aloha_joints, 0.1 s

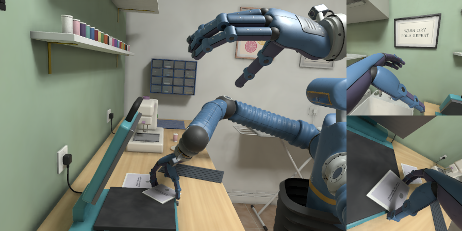R joints 116 -12 -95 82 -106 100 -66, 644 356 64, 0 0 -100, 92 -39 0, 96, tips 15 -13 142, 24 97 142, 6 98 142, -9 32 68. L joints 36 78 48 113 63 -92 65, 436 722 512, 83 -18 -53, -45 -78 -43, 116, tips 15 27 139, 23 -111 142, 6 -111 142, -11 -111 137. Torso joints 223. Camera 368 1157 508, 31 -93 -20, -94 -33 6
[0.631, 1.369, 0.845, 1.968, 1.101, -1.612, 1.126, 1.00, 0.015, 0.027, 0.139, 0.023, -0.111, 0.142, 0.006, -0.111, 0.142, -0.011, -0.111, 0.137, 2.028, -0.206, -1.652, 1.425, -1.852, 1.745, -1.159, 0.82, 0.015, -0.013, 0.142, 0.024, 0.097, 0.142, 0.006, 0.098, 0.142, -0.009, 0.032, 0.068, 0.223]

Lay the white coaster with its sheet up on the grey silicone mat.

[0.631, 1.369, 0.845, 1.968, 1.101, -1.612, 1.126, 1.00, 0.015, 0.027, 0.139, 0.023, -0.111, 0.142, 0.006, -0.111, 0.142, -0.011, -0.111, 0.137, 2.036, -0.205, -1.646, 1.423, -1.846, 1.750, -1.164, 0.69, 0.015, 0.006, 0.144, 0.023, 0.086, 0.143, 0.006, 0.088, 0.142, -0.009, 0.032, 0.064, 0.223]
